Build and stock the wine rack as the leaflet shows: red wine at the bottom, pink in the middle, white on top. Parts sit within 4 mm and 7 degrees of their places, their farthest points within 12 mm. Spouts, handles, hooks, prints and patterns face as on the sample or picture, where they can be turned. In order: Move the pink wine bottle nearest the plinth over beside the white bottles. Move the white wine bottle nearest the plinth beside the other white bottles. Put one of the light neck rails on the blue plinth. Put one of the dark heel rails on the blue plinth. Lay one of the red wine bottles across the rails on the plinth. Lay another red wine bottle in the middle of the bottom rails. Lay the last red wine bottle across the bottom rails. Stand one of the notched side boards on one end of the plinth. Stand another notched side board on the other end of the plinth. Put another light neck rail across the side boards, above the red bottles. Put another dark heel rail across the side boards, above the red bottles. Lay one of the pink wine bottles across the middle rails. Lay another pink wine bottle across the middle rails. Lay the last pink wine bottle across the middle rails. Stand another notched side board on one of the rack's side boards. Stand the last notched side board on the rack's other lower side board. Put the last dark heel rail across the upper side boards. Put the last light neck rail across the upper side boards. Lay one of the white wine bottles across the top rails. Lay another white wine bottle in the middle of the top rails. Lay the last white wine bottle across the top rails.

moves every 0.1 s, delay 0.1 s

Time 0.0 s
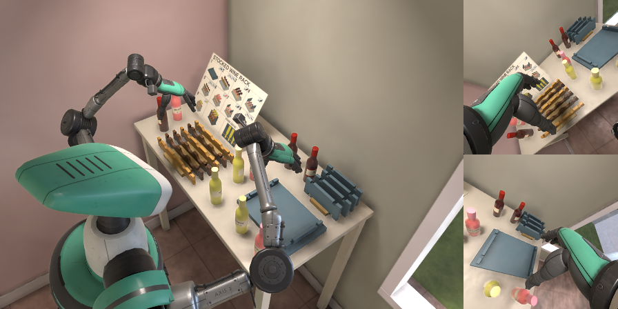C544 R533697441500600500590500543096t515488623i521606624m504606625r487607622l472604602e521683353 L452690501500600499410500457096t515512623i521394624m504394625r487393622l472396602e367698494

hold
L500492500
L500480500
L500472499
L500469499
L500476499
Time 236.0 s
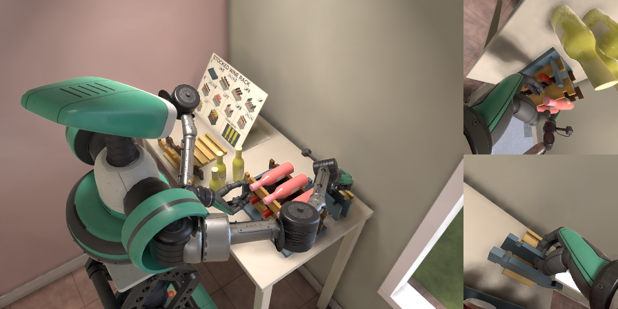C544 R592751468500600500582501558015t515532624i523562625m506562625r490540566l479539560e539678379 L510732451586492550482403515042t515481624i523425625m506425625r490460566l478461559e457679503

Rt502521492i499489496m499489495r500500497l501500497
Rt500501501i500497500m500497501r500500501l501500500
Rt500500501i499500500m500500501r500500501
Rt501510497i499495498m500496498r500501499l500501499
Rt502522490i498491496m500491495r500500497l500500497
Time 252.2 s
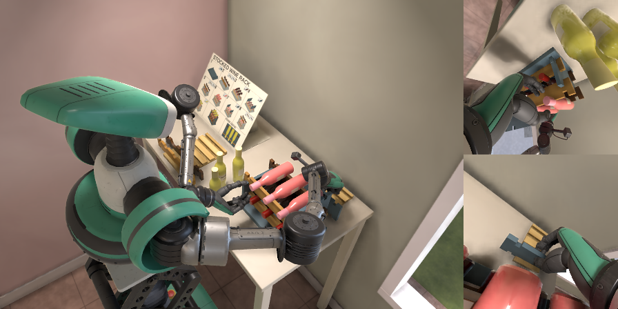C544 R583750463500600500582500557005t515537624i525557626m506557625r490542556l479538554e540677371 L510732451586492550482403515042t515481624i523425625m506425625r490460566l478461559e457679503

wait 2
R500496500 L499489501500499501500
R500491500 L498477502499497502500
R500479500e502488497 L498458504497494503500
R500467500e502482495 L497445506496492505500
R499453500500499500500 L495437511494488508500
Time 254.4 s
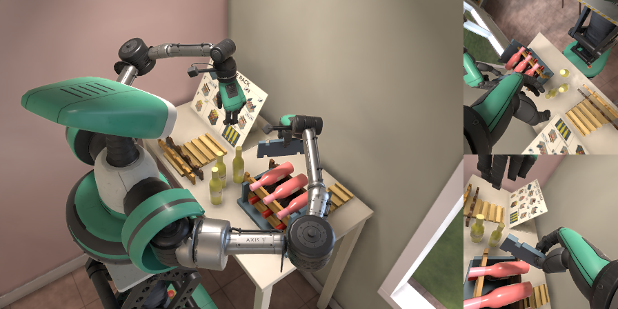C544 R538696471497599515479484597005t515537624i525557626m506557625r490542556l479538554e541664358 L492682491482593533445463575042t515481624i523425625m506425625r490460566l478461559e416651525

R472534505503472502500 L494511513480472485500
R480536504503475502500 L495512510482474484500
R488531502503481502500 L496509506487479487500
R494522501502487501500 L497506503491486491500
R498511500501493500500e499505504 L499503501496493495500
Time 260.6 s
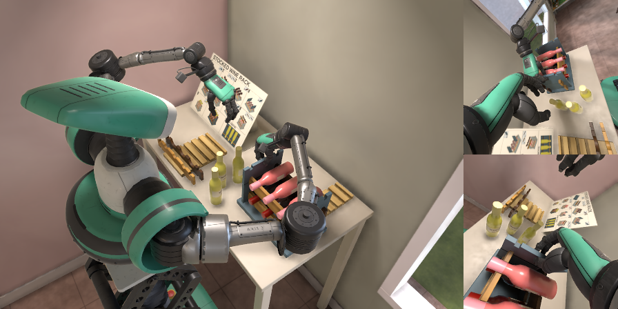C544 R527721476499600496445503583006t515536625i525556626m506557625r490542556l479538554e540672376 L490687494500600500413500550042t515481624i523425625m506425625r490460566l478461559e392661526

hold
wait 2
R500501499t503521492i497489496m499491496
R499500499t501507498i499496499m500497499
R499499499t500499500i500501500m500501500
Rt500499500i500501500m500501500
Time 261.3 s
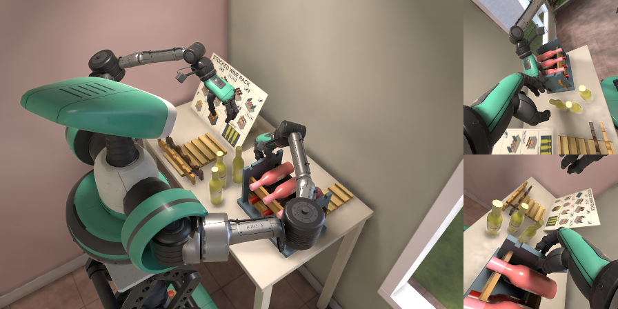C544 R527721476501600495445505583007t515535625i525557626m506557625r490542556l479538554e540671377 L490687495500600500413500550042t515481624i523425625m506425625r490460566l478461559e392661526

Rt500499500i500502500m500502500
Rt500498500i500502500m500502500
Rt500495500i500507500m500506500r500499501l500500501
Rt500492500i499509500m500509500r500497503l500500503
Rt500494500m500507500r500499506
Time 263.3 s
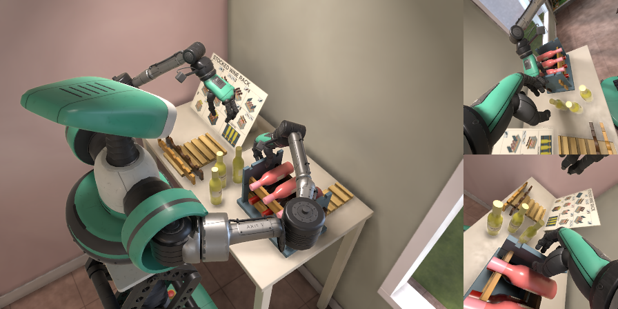C544 R527721476501600495445505583027t515526625i524568626m506567625r490540566l478539559e540671377 L490687495500600500413500550042t515481624i523425625m506425625r490460566l478461559e405688525

L500500500e527533486
Le530532483
L500500500500499500500e524524485
Le513513492
hold
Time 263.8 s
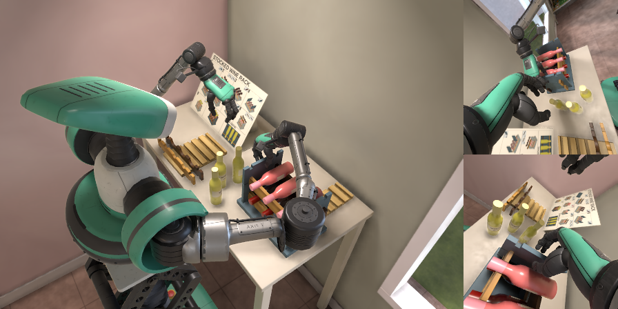C544 R527721476500600495445505583027t515526625i524568626m506567625r490540566l478539559e540671377 L490687495500600500413501549042t515481624i523425625m506425625r490460566l478461559e417701518

hold
hold
R500492499
R500483498501501500500
R501466492501503500500
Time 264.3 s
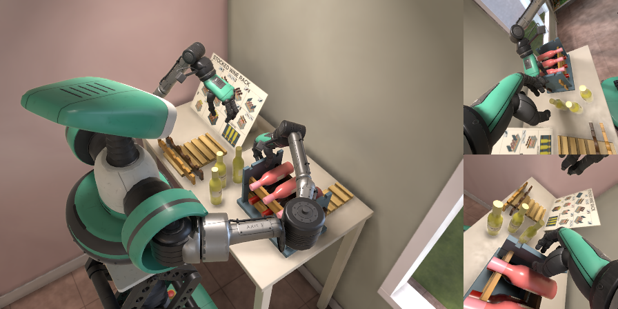C544 R527719476500600495445504583027t515526625i524568626m506567625r490540566l478539559e540670376 L490687495500600500413500549042t515481624i523425625m506425625r490460566l478461559e417701518

R503453483501506500500e502478481
R505446471501508500500e502474469
R506447461501510500500
R508458450500512501500
R510464444501513501500
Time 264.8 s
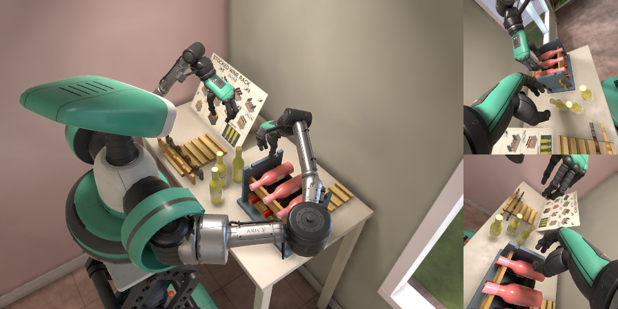C544 R529696463500600497456503590027t515526625i524568626m506567625r490540566l478539559e540660359 L490687495500600500413500549042t515481624i523425625m506425625r490460566l478461559e417701518

R511475439501514500500
R510483440501515500500
R508491451501513500500e481501449
R505496466500510500500e484499464
R503499483500506501500
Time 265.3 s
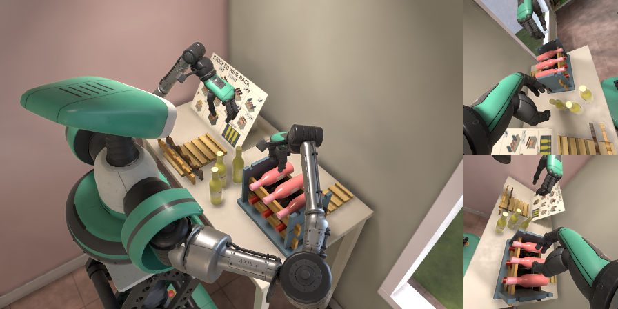C544 R534686435500600501479500598027t515526625i524568626m506567625r490540566l478539559e533660331 L490687494500600500413500549042t515481624i523425625m506425625r490460566l478461559e417701518

hold
R501501501499500500500
hold
hold
hold
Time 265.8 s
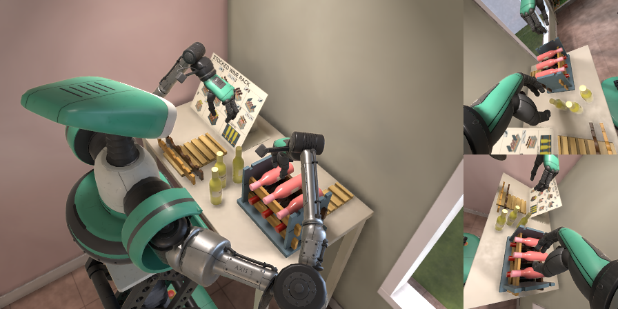C544 R535686433500600500482500598027t515526625i524568626m506567625r490540566l478539559e532660330 L490687495500600500413500549042t515481624i523425625m506425625r490460566l478461559e417701518

B497497500
B491491500
B483483501
B477476501
B472470501
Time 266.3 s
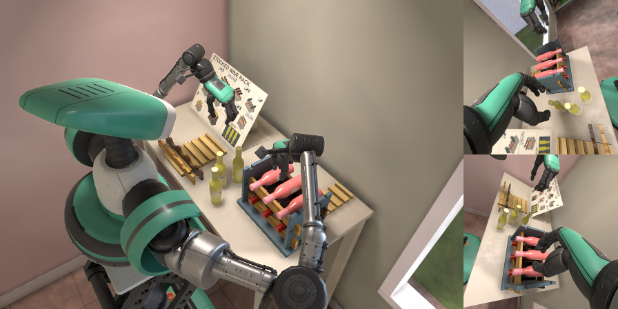C544 R533686426500600499482501598027t515526625i524568626m506567625r490540566l478539559e531660322 L489688488500600499413500549042t515481624i523425625m506425625r490460566l478461559e415701510

B468467500
B465465500
B465464501
B466464501
B468467501
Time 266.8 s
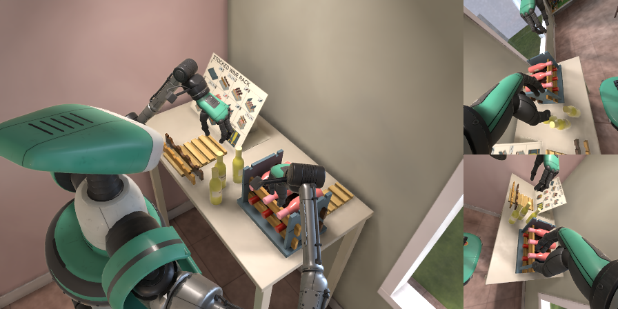C544 R529686401500600500482500598027t515526625i524568626m506567625r490540566l478539559e527660298 L485687462500600500413500549042t515481624i523425625m506425625r490460566l478461559e411701485

B470470500
B475475500
B482481500
B489489501
hold
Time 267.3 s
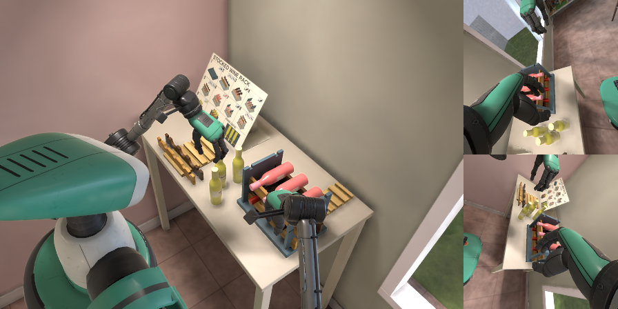C544 R527686384500600500482500598027t515526625i524568626m506567625r490540566l478539559e525660282 L482687445500600501413500549042t515481624i523425625m506425625r490460566l478461559e409701469

hold
hold
hold
hold
L499500498i500499500
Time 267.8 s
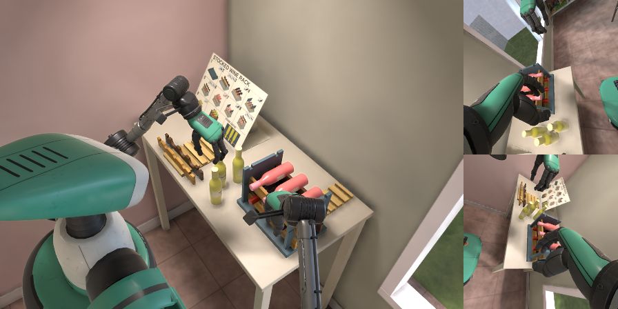C544 R527686386500600500482500598027t515526625i524568626m506567625r490540566l478539559e525660282 L482687447500600500413500549042t515481624i523425625m506425625r490460566l478461559e408701469

L497506506497497499500t500495500i500504500m500505500e483501502
L494514517494492498500e466503503
L488525531490487497500t500496500e451511498
L482534541488483497500t500497499i500501500e446518490
L479537546489480498500t501489498i500504500m500505499r500499498l501500498e448519484
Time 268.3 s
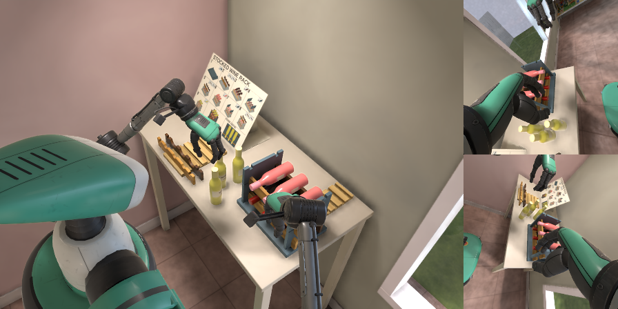C544 R527686385500600500482500598027t515526625i524568626m506567625r490540566l478539559e525660282 L478696457505599488406509533032t515477624i523429625m506430625r490460566l478461559e391705468

L479537546492478501500t500498500i500500501m500501500r500500499l501500500
L479537546496478504500t500493499i500503500m500504499r500500498l501500499
L480537547500478507500t499506501i500499500m501497501r500500501l500500501
L480537547506477510500l500500501
L480537547510476512500
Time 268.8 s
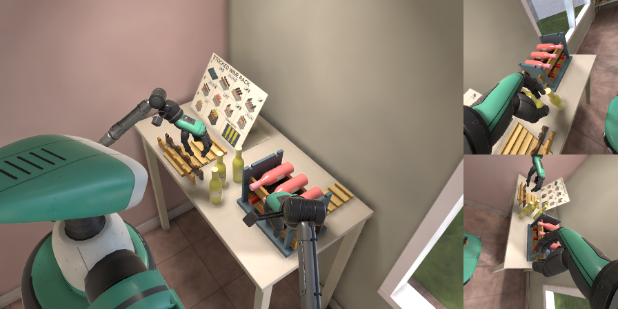C544 R527686385500600500482500598027t515526625i524568626m506567625r490540566l478539559e525660282 L468713478505598483400505499026t515472624i523431625m506432625r490460565l479461559e373709461

L480537547514477512500m500499500
L480537547515478510500
L480537546512479506500
L480537547508480502500
L479537548504481498500
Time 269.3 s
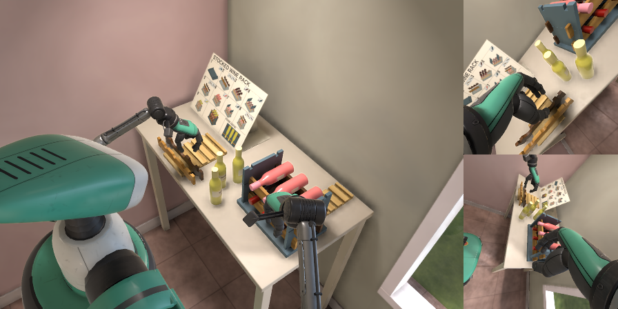C544 R527686385500600500482500598027t515526625i524568626m506567625r490540566l478539559e525660282 L457733502492600502408494460032t515476624i523430625m507430625r490460566l479461559e366709458

L480536546500483495500
L483529537498486494500
L489520525498490495500
L495510513
hold
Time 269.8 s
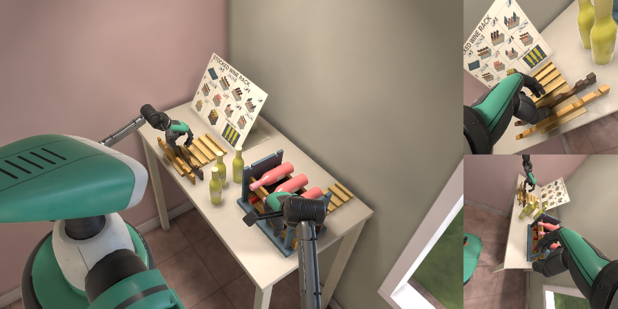C544 R527686385500600500482500598027t515526625i524568626m506567625r490540566l478539559e525660282 L449747521499600499421499439032t515476624i523430625m507430625r490460566l479461559e366713454

L500500500500500500500
hold
hold
L501504500t500497500i500502500m500503500
L502509501t500495500i500504500m500505500
L502517501i500504500m500505500
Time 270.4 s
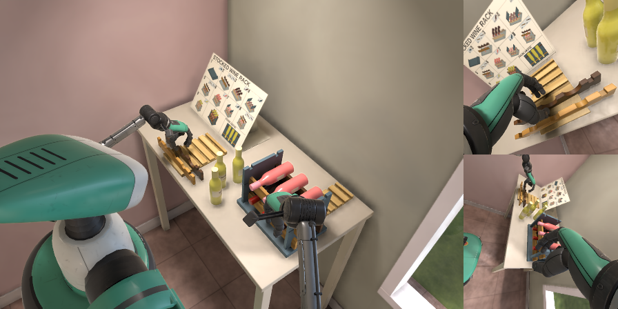C544 R527686385500600500482500598027t515526625i524568626m506567625r490540566l478539559e525660282 L449748521499600499421499439030t515475624i523431625m506431625r490460566l479461559e367714454

L502522501500500499500t500496500i500504500m500505500
L501526500t500499500i500502500m500501500
L500524500t501492498i500504499m500504498r500500499l500500499
L500518500t500499500i500501500m500501500r500501500l500500501
L500511499t501494498i500503499m500504499r500500499l500500499
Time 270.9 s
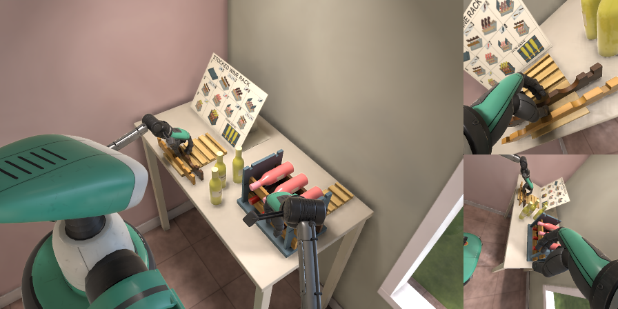C544 R527686385500600500482500598027t515526625i524568626m506567625r490540566l478539559e525660282 L449760522500600499421500439015t515467623i523437625m506438624r490460566l479461559e368717452

L500505500t501485495i499507498m499508497r500500497l500500498
Lt500500501i500500501m499500500r499500500l501500500
Lt500493498i500503499m500503499r500500499l500500499
Lt501492497i500503499m500504498r500500497l501500498
Lt501490496m500505498r500500497
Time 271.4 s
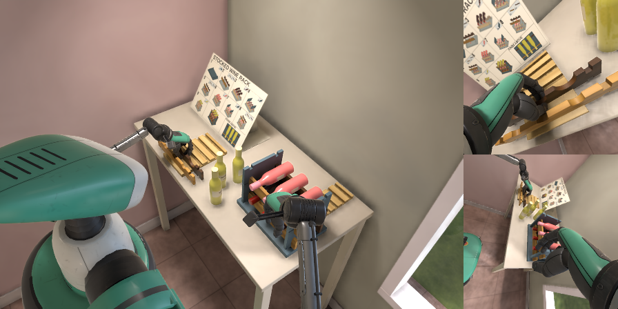C544 R527686385500600500482500598027t515526625i524568626m506567625r490540566l478539559e525660282 L449762522500600499421500439008t516463622i523440624m506440624r490460564l479461558e368717451

Lt502484493i499507497m499509496r500500497l501499497
Lt502483493i499508497r500500497
Lt502482493i498509497m500511496l500500498
Lr500499497l500500498
Lt502481493r500499497l500500498
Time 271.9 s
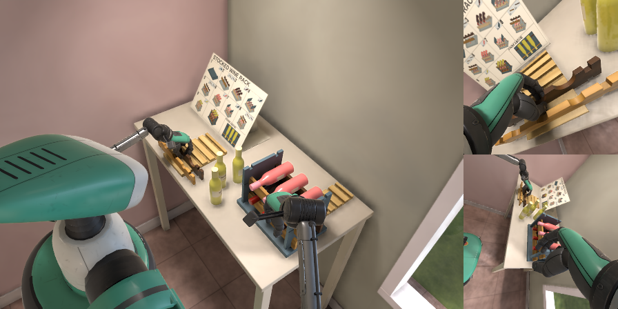C544 R527686385500600500482500598027t515526625i524568626m506567625r490540566l478539559e525660282 L449762522500600499421500439006t516462622i523441624m507441624r490460559l479460554e368717451

Li499510497m499511495l500499498
Ll502502501
Lm499512495
Lt502480492l501502502
Lm499511495
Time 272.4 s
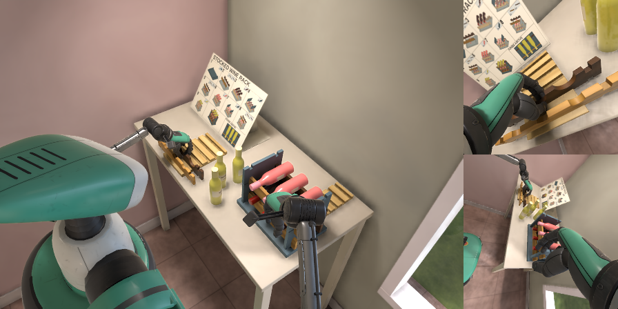C544 R527686385500600500482500598027t515526625i524568626m506567625r490540566l478539559e525660282 L449762522500600500421500439006t516462623i523441624m507441624r490459557l480462554e368717451

hold
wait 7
L501501500
hold
hold
hold
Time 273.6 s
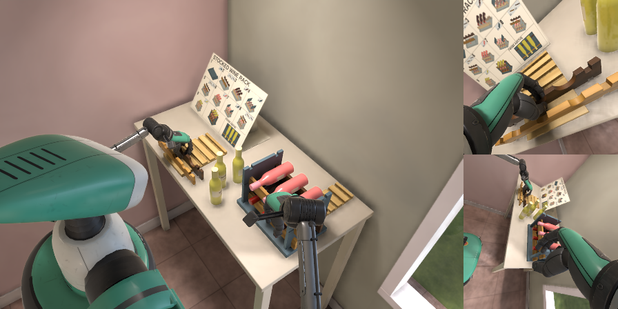C544 R527686385500600500482500598027t515526625i524568626m506567625r490540566l478539559e525660282 L450762522500600500421500439006t515462623i523441624m506441624r490459557l479462554e368717451

L500496500
L500489500
L500472499
L500457497
L500444490501500499500
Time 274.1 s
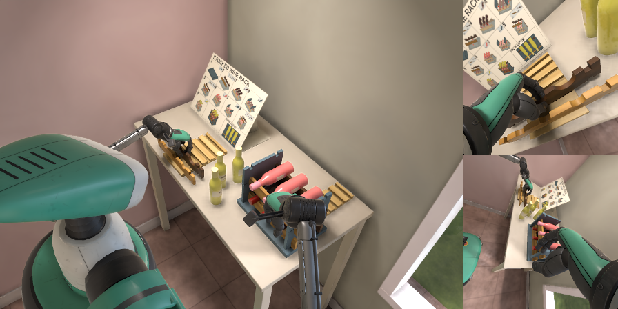C544 R527686385500600500482500598027t515526625i524568626m506567625r490540566l478539559e525660282 L450752521500600499421500439006t516462623i523441624m506441624r490459557l479462554e367715453

L502439482
L507439474501500499500
L513442469501501498500
L522447464502501498500
L530453462502500498500
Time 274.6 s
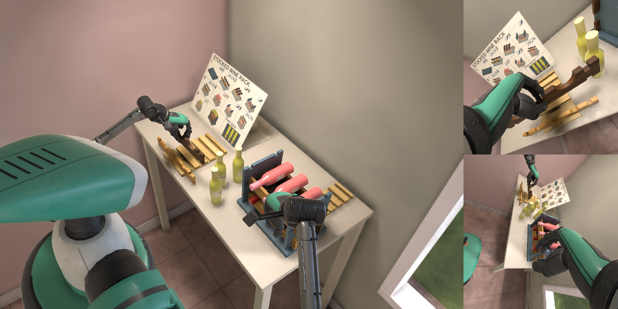C544 R527686385500600500482500598027t515526625i524568626m506567625r490540566l478539559e525660282 L453725510503600502420503440006t516462623i523441624m506441624r490459557l479462554e365709457

L536459461501500498500
L541465462501500498500e530491520
L545471463501501498500e539494519
L549476463501501497500e548498515
L552480464e555501510
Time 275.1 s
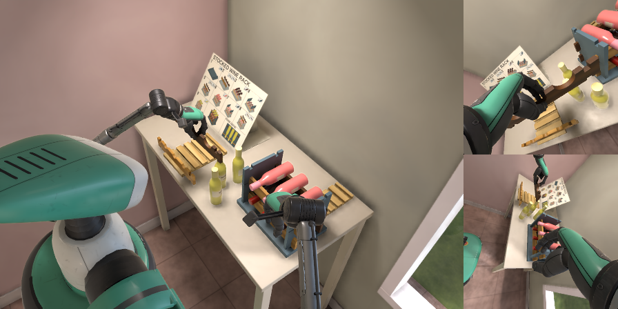C544 R527686385500600500482500598027t515526625i524568626m506567625r490540566l478539559e525660282 L476706489506600505420508440006t516462623i523441624m506441624r490459557l479462554e382705467

L555483464501500497500
L557487465502500497500
L558491466
L559494468501501498500
L560497471502501497500
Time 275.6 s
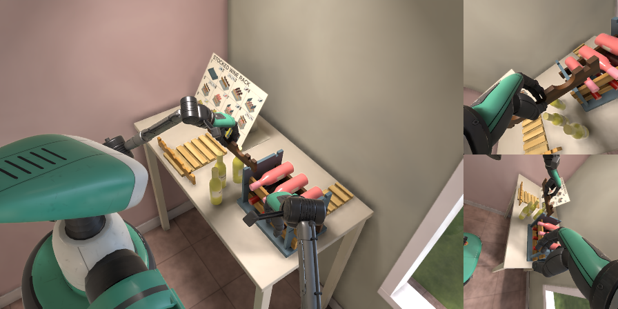C544 R527686385500600500482500598027t515526625i524568626m506567625r490540566l478539559e525660282 L502701474509599507420511441006t516462623i523441624m506441624r490459557l479462554e413705466

L560501473502501497500
L561504475501501497500
L561508479501500497500
L561512483502500497500
L559516488502501497500
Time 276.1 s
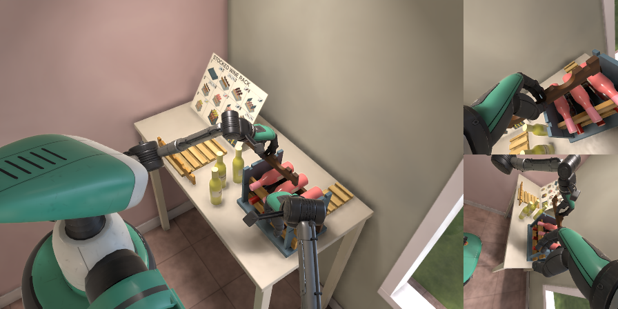C544 R527686385500600500482500598027t515526625i524568626m506567625r490540566l478539559e525660282 L533703461512599509420516442006t516462623i523441624m506441624r490459557l479462554e437701456

L555519493502501496500
L543517498
L528513500501500497500
L513507502
hold
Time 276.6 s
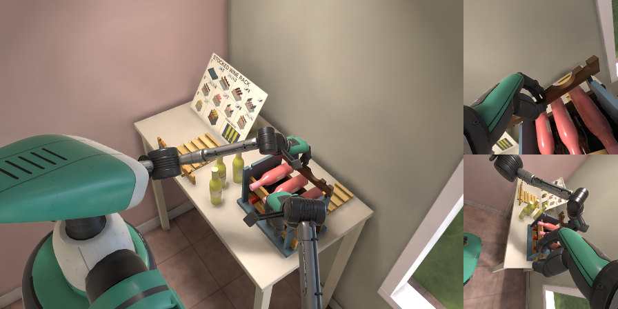C544 R527686385500600500482500598027t515526625i524568626m506567625r490540566l478539559e525660282 L556710459516598512420520443006t516462623i523441624m506442624r490459557l479462554e448697447

hold
L499500501
L500500500
hold
hold
L499501500500501498500
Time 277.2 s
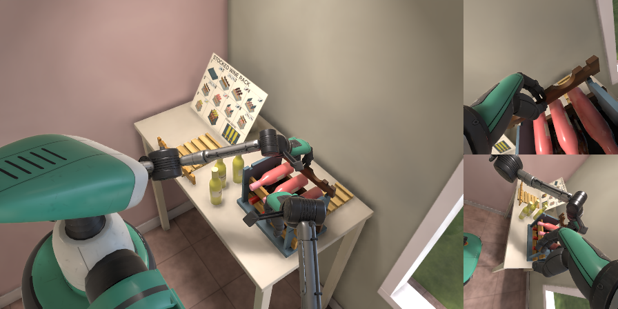C544 R527686385500600500482500598027t515526625i524568626m506567625r490540566l478539559e525660282 L556711459517598512421521443006t516462623i523441624m506442624r490459557l479462554e448697447

L498502500501502497500
L498503500501503496500
L498503500501503496500
L499503500
L500504500
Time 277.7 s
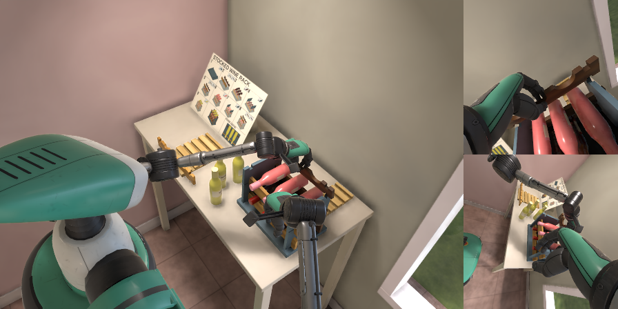C544 R527686385500600500482500598027t515526625i524568626m506567625r490540566l478539559e525660282 L556712459523597513420526446006t516462623i523441624m506442624r490459557l479462554e445700449

L500502500
L499501501
L498500501
L499501500501500501500
L500502499502500501500
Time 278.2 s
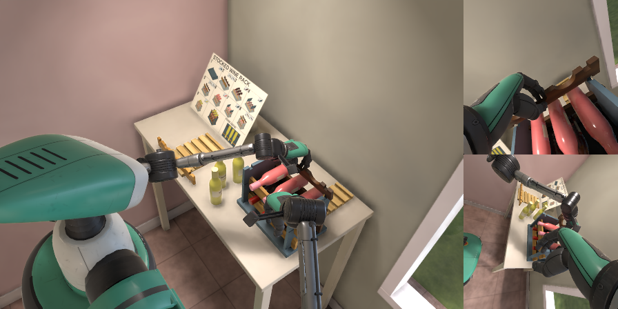C544 R527686385500600500482500598027t515526625i524568626m506567625r490540566l478539559e525660282 L555713459522597513420526446006t516462623i523441624m506441624r490459557l479462554e444701449

L501501498
L501501498
L500500499
hold
hold
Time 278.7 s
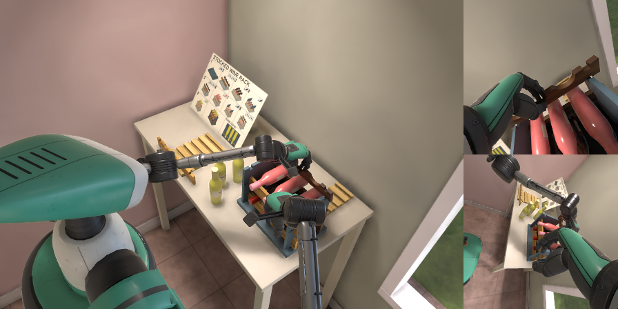C544 R527686385500600500482500598027t515526625i524568626m506567625r490540566l478539559e525660282 L556714459522597514419526447006t516462623i523441624m506441624r490459557l479462554e445701448

hold
L500501500
L499502499500500501500
L498502498
L498501498499500502500
L498500499498500502500
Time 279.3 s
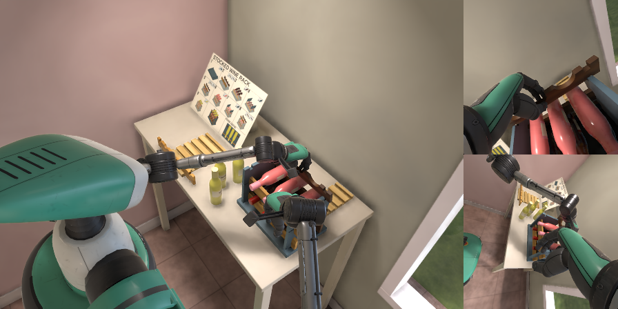C544 R527686385500600500482500598027t515526625i524568626m506567625r490540566l478539559e525660282 L555715458520597514419524447006t516462623i523441624m506441624r490459557l479462554e445701448

L499500499498500502500
hold
L499501499501500500500
L499501500501500499500
L499501500501500498500
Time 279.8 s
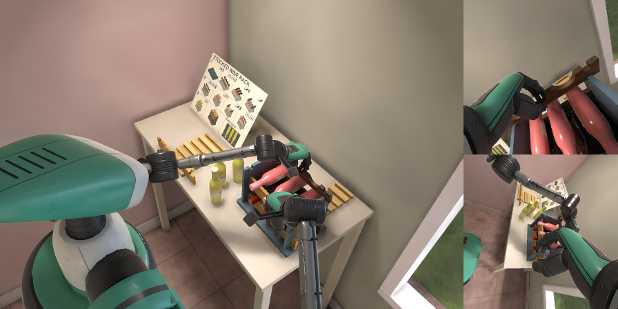C544 R527686385500600500482500598027t515526625i524568626m506567625r490540566l478539559e525660282 L555715458520597513419524447006t516462623i523441624m506441624r490459557l479462554e445701448

L500501500
hold
hold
L500500500498500503500
L499499500497500505500
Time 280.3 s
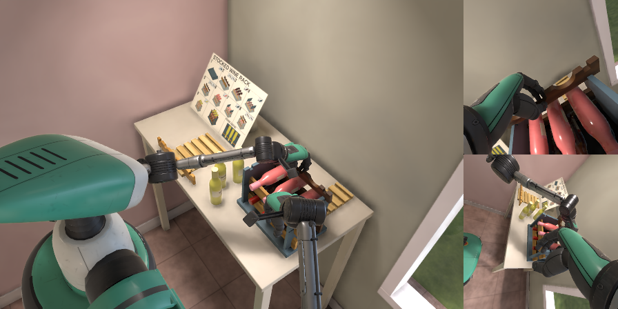C544 R527686385500600500482500598027t515526625i524568626m506567625r490540566l478539559e525660282 L555716458520597513419524446006t516462623i523441624m506441624r490459557l479462554e445701448

L499500500497500504500
L499501499
L500502500
L500502500499500501500
L501503501497500504500
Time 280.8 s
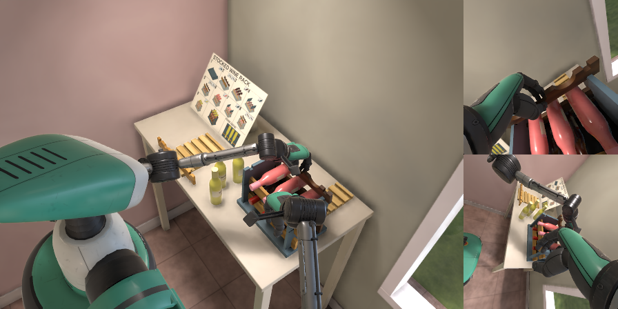C544 R527686385500600500482500598027t515526625i524568626m506567625r490540566l478539559e525660282 L556716458516598510418519446006t516462623i523441624m506441624r490459557l479462554e446700447

L502505501495500508500
L502507502494500509500
L501507503494500508500
L500506502496500505500
hold
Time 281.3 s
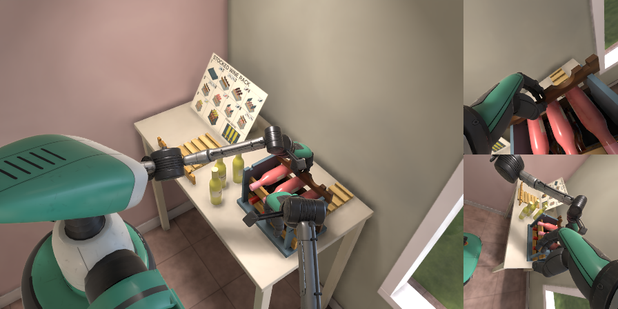C544 R527686385500600500482500598027t515526625i524568626m506567625r490540566l478539559e525660282 L556717459505600502417505445006t516462623i523441624m506441624r490459557l479462554e451694445

hold
L499501500500500502500
L500498499499500502500
L500498499
hold
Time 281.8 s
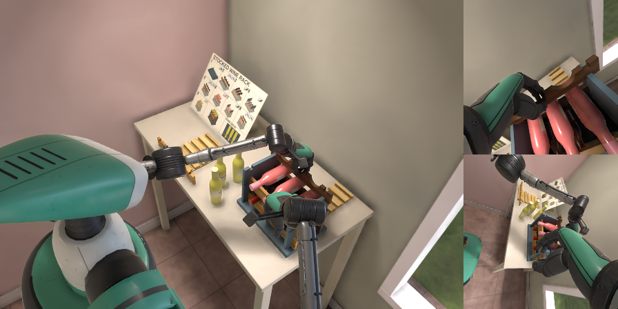C544 R527686385500600500482500598027t515526625i524568626m506567625r490540566l478539559e525660282 L556717459503600500417503445006t516462623i523441624m506441624r490459557l479462554e452693445

hold
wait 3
L499499501
L499500501
hold
L500501500
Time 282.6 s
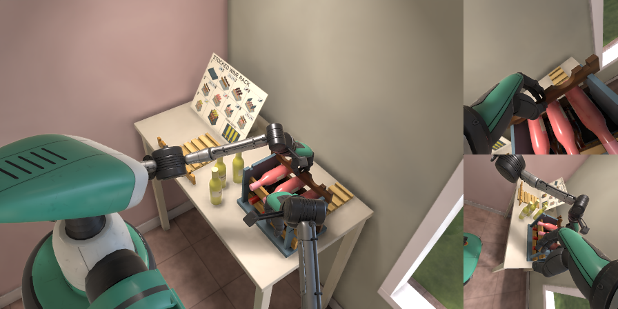C544 R527686385500600500482500598027t515526625i524568626m506567625r490540566l478539559e525660282 L556717459503600500416503445006t516462623i523441624m506441624r490459557l479462554e452693445

L500502500501500501500
L500504500502500502500
L500505501502500502500
L499504501502500501500
hold
